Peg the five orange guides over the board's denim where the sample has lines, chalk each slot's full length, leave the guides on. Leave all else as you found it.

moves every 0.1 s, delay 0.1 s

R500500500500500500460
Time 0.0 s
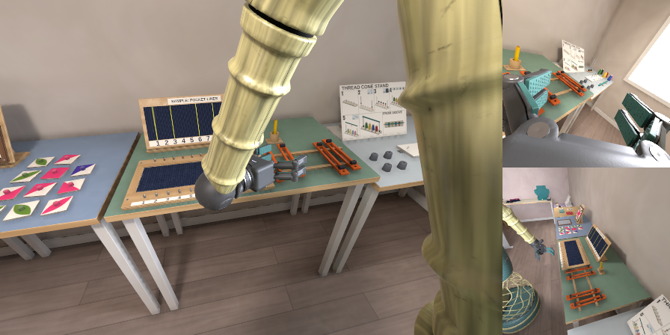C536 R524582373575506566566483426112e527471305

R500500504498498501460
R500501509494495503460
R501502515491492505460
R501502519489490506475
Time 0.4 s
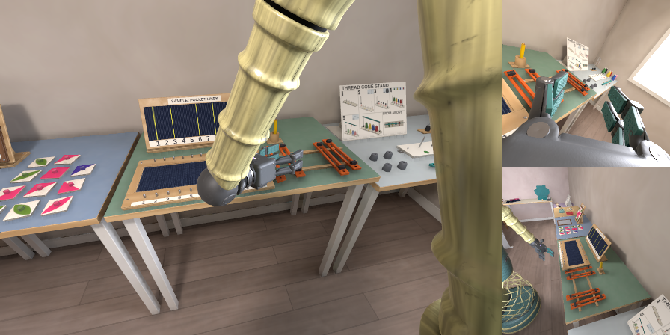C536 R524582377570515570571480432071e535469306

R501502522487489506500
R500502522487488507500
R500503522487488507500
R501504522486488507500
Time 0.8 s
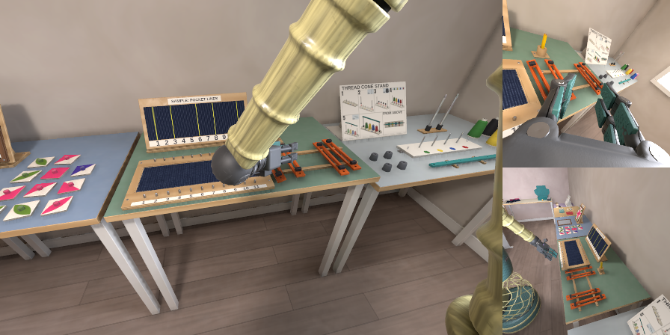C536 R524584386556535575583476450046e556468307

R500504522486488507500
R501505522487487507500
R501505521487487507500
R500506521487488507500
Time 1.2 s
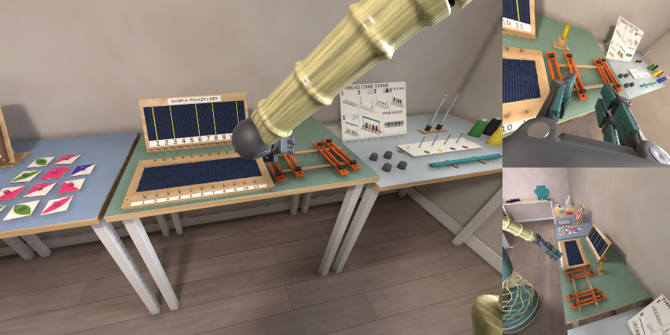C536 R524585395540553575592476468046e573470308

R500506522487488507500
R500507522487488507500
R501508522487489507500
R501509523487489506500
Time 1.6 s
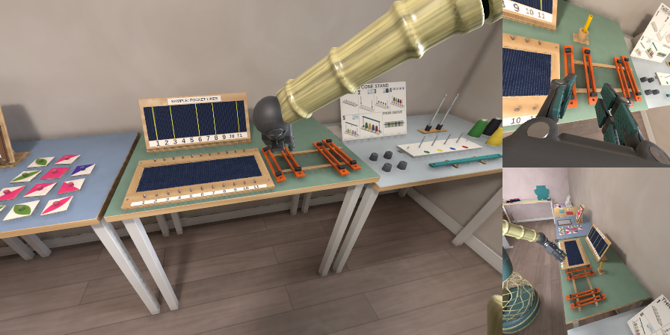C536 R524589406519573566598483491046e596479312

R501510525487488507500
R501511527487488507500
R502511527488489507500
R501511524489490506500
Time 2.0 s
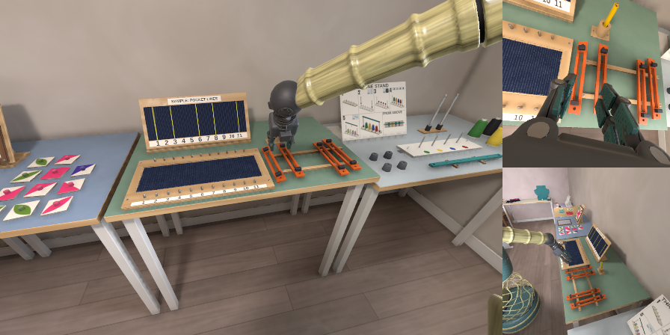C536 R525593416503584554599491509046e606488317

R500510519491491505500
R500507514493493504500
R500503508496496502500
R500501503499499501500
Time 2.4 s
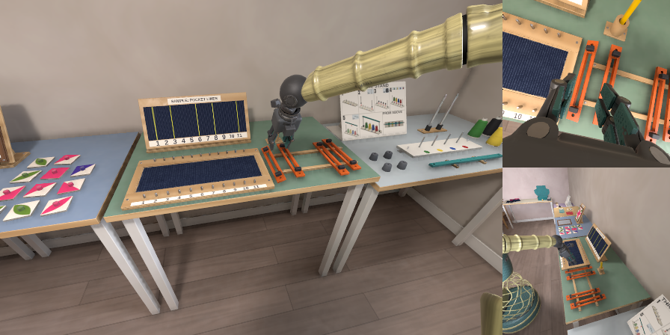C536 R525597424491591541598500522046e615501326

hold
hold
hold
hold
hold
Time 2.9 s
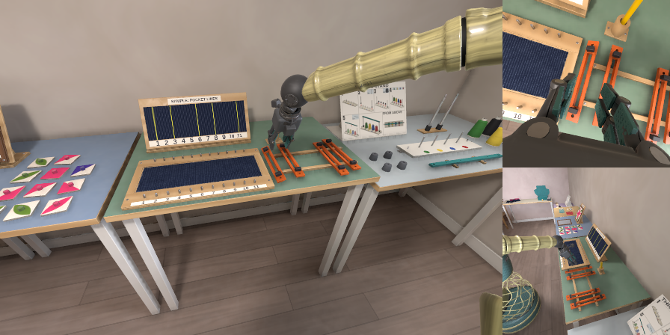C536 R525597424491590542598500521046e615501326

hold
hold
R499499500
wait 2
R499501500
R497509502501500500500
R495517504502500500500
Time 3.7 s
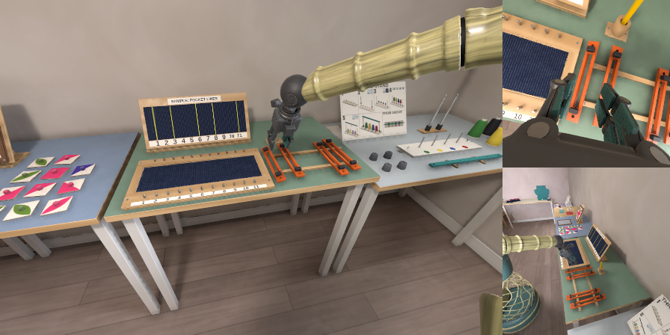C536 R525598424491590542598500521046e614501327

R494519505502500500500
R495516504
R497508501501500500500
hold
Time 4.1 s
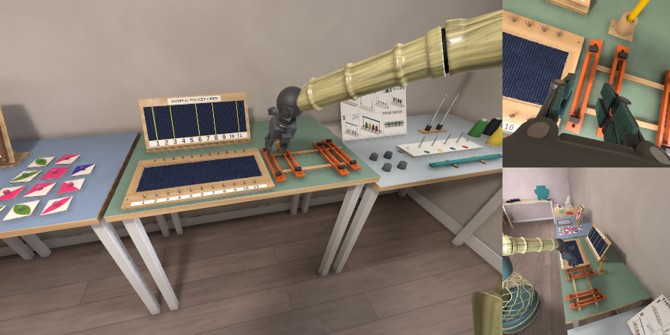C536 R523605426491589544598500521046e611502330

hold
hold
R500500500
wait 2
R500498500
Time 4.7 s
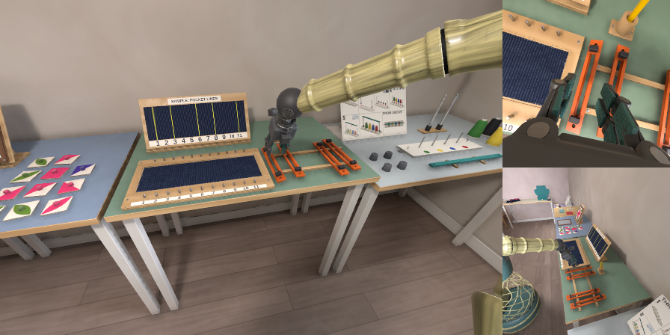C536 R523605426491589544598500521046e611502330

R501497500
hold
R500499499
hold
hold
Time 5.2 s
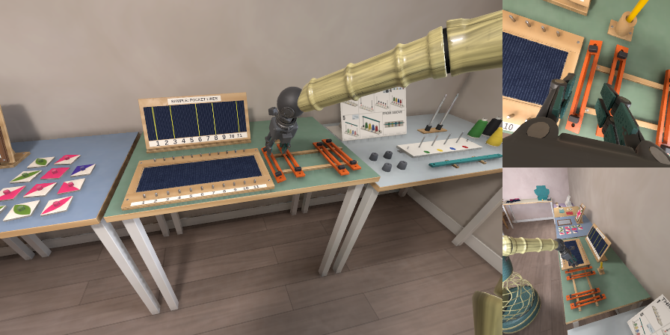C536 R523604426491589544598500521046e612502329

hold
R500501501
R500502501
R499502501
R499501500
hold
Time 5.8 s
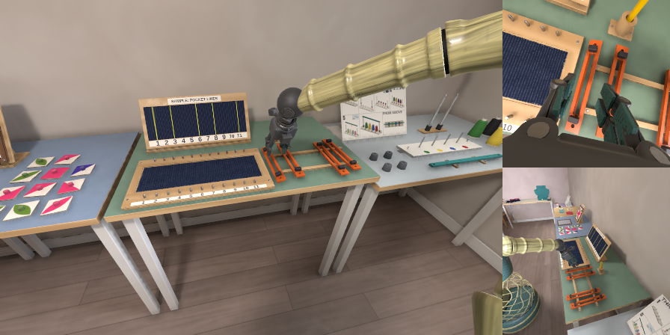C536 R523605426491589544598500521046e612502330

hold
hold
R495505510500500496494
R490511521499500491500
R487517527498501487500
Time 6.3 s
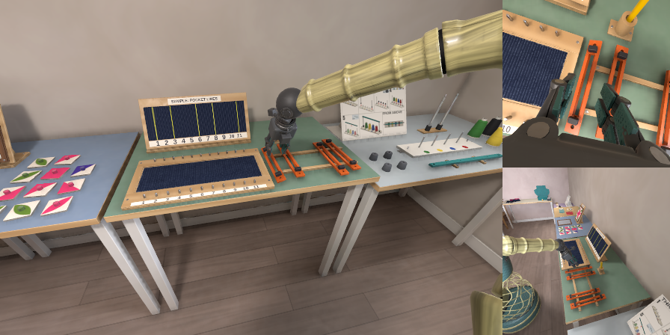C536 R522607429494590544598496521040e604503334

R488518525498501487500
R494518516499500492500
R500517507
R502511501
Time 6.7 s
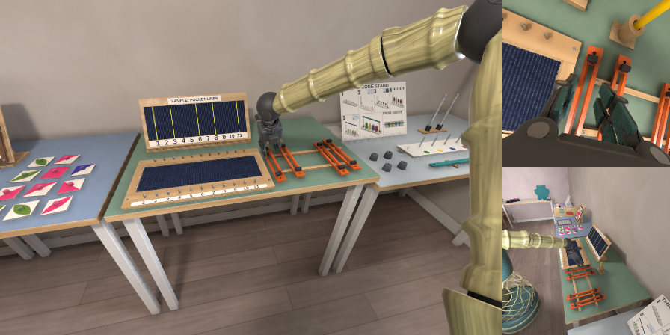C536 R518615438508591541596482521040e591505342

hold
R499500499
hold
hold
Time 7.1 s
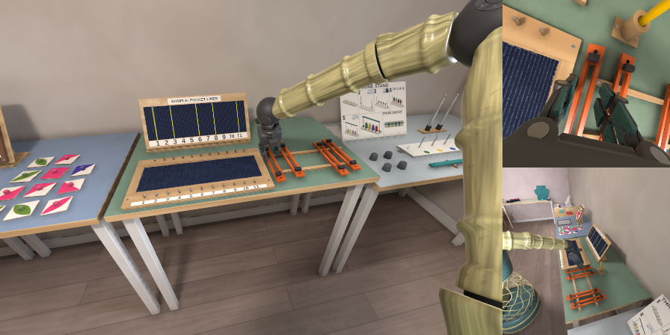C536 R518617438508591542596482521040e591505342

hold
hold
hold
R501501500
R501503500
